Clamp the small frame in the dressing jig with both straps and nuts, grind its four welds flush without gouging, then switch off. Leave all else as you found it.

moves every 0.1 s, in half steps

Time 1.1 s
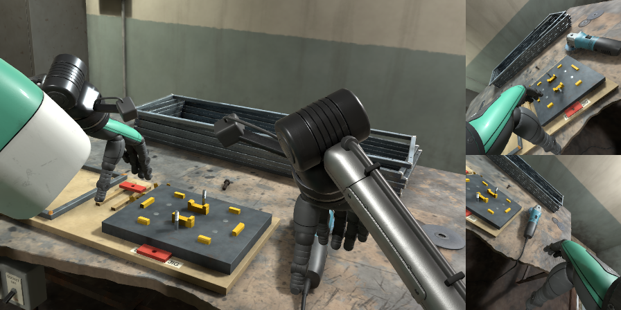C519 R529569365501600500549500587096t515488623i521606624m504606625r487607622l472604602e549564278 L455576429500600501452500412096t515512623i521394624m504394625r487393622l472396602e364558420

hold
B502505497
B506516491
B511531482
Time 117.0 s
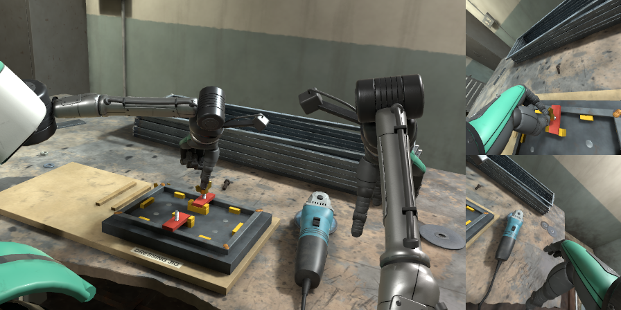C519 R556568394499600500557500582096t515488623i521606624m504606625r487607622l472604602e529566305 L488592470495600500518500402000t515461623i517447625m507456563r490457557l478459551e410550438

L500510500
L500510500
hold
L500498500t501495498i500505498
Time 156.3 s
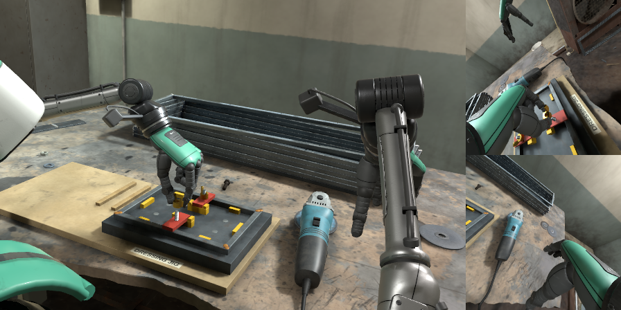C519 R556568394500600500557500582096t515488623i521606624m504606625r487607622l472604602e528566305 L478590444500600500408500538004t516466624i517439626m506455562r490457556l478458551e376564453

hold
L500498500500500500500
L500498500
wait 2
L500502500
L498506501
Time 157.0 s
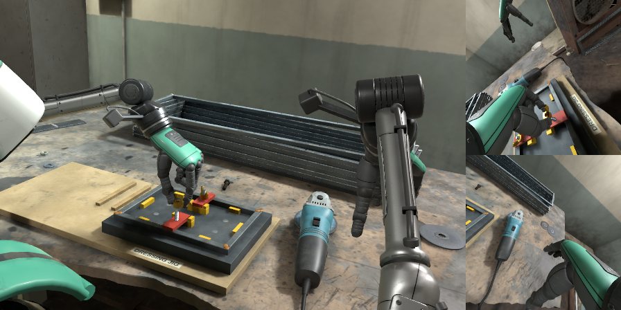C519 R556568394499600500557500582096t515488623i521606624m504606625r487607622l472604602e528566305 L478590444500600500408500538004t517466624i517439626m506455562r490457556l478458551e376564453

L498510501
L498510501e496498501
L498510501
L498510501
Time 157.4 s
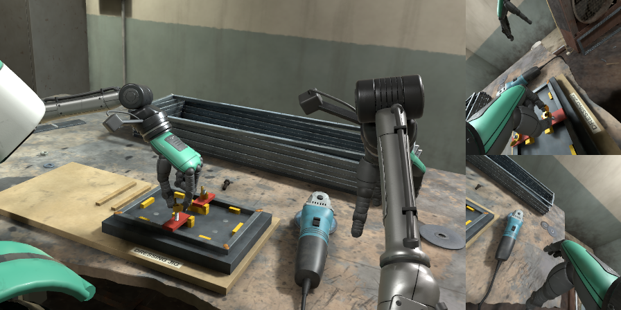C519 R556568394499600500557500582096t515488623i521606624m504606625r487607622l472604602e529566305 L478593444500600500408500538004t517466624i517439626m506455562r490457556l478458551e376564454

L498512501
L498512501
L498510501
L499510498
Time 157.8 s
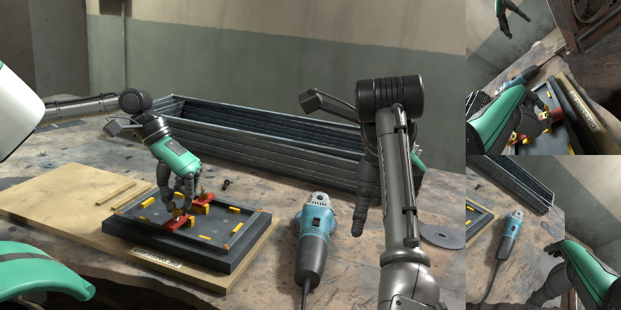C519 R556568394499600500557500582096t515488623i521606624m504606625r487607622l472604602e529566305 L477595445500600500408500538004t517466624i517439626m506455562r490457556l478458551e375566454

L499512498
L500512500
L500506500
hold
hold
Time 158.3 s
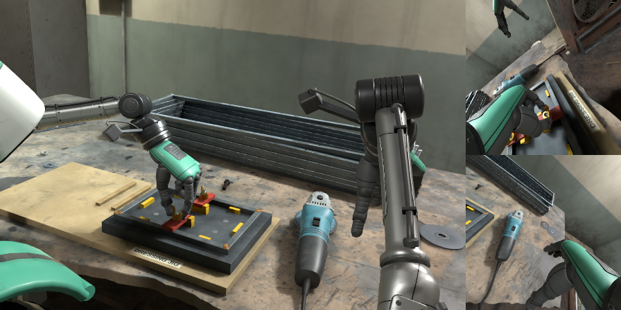C519 R556568394499600500557500582096t515488623i521606624m504606625r487607622l472604602e529566305 L477597445500600500408500538004t517466624i517439626m506455562r490457556l478458551e375567454

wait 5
Lt500492498i500509497
Lt500499500i500501500
Lt500501500i500499500
Lt500501500i500498500
Lt500502500i500498500
Lt500503500i500498500
Lt499508500i500493500m500501504r500501502l500501501
Lt498513499i499489499m500501506r500502506l501502505
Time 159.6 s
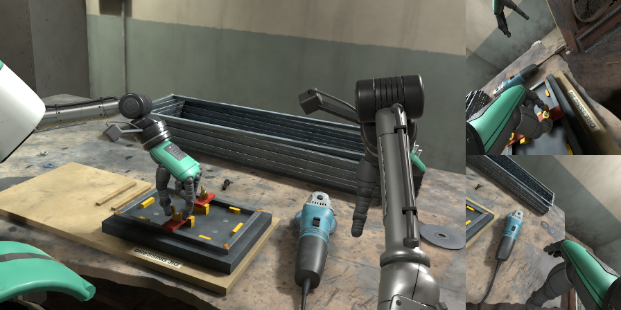C519 R556568394499600500557500582096t515488623i521606624m504606625r487607622l472604602e529566305 L477597445500600500408500538011t517471625i516434626m507455563r490457556l478459551e375567454

Li499489499m500500507r500501504l500501504
Lt499507500m500500506r501503504l501502504
Lm500500506r501502504l501501504
hold
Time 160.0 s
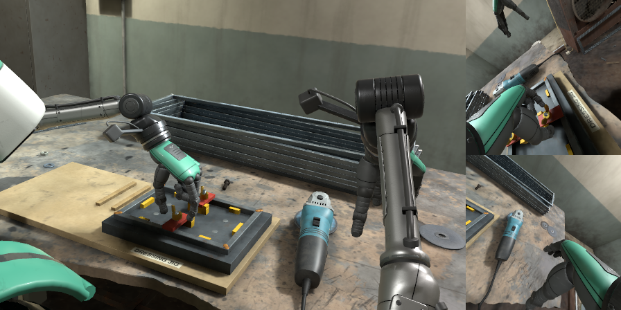C519 R556568394499600500557500582096t515488623i521606624m504606625r487607622l472604602e529566305 L477597445500600500408500538027t515482624i515424625m507456572r490460562l479461556e375567454

L496494501r500500502l500499503
L485486505r499500502l500500501
L479484500l500500501
L478490493r500499501
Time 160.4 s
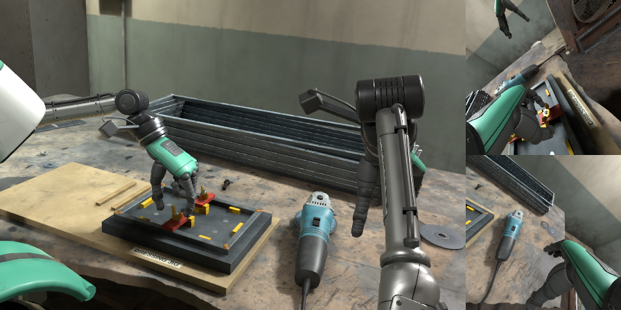C519 R556568394499600500557500582096t515488623i521606624m504606625r487607622l472604602e529566305 L475595445500600500408500538028t515482625i515423625m506456574r490461565l479461559e373566454

L478498487r500499501
L476500487
L471500491i501503501
L470500499
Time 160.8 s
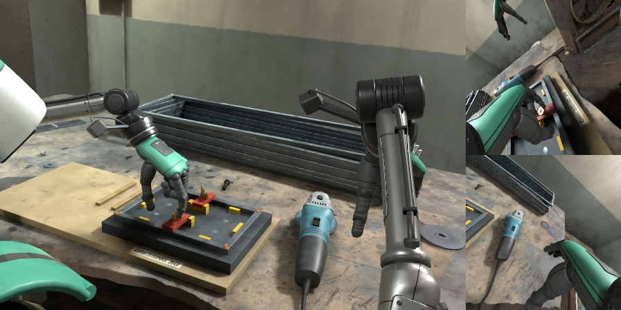C519 R556569394499600500557500582096t515488623i521606624m504606625r487607622l472604602e529566305 L470595443500600500408500538030t515482625i514420625m506456574r490460566l479461559e368567454

L471500509i501506500
L476500518i501507500
L485500523i501508499
L495500528i501508499
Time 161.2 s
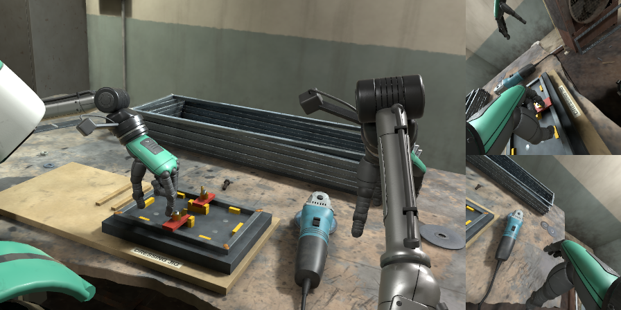C519 R556568394499600500557500582096t515488623i521606624m504606625r487607622l472604602e529566305 L466595445500600500408500538029t515482625i516421626m506456574r490460566l479461559e364567454

L503500529500500500500i500507499
L512500526
L519500523i499503499
L527500516i499501500
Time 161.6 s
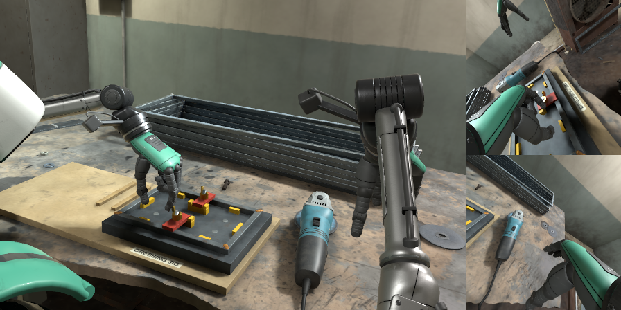C519 R556568394500600500557500582096t515488623i521606624m504606625r487607622l472604602e529566305 L468595450500600500408500539025t515482625i516429625m506456574r490460566l479461559e367568454

L531500508i498498500
L530500498i498495501e526490499
L526500491i498493501
L523500483i498491501
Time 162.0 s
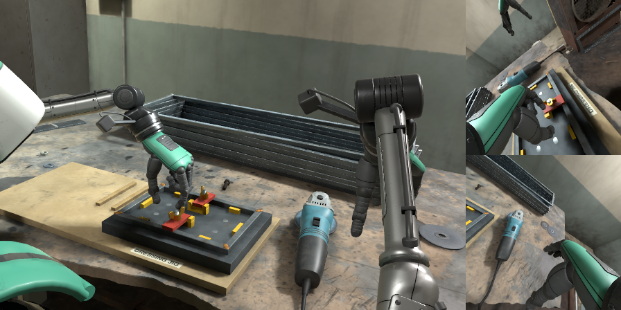C519 R556568394500600500557500583096t515488623i521606624m504606625r487607622l472604602e529566305 L473595451500600500408500539024t515482625i515431625m507456574r490460566l479461559e372566454

L517500477i499491501
L508500472i499491500
L498500470i500493500
L488500474
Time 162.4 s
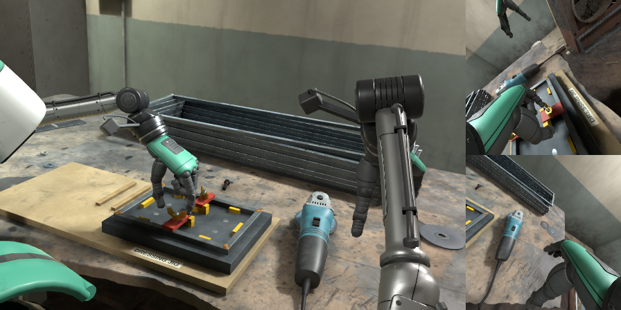C519 R556568394499600500557500582096t515488623i521606624m504606625r487607622l472604602e529566305 L475595446500600500408500538028t515482625i514422625m507456574r490460566l479461559e373566454

L481500477i501497500
L476500484
L471498491i502501500
L469498498i502503500
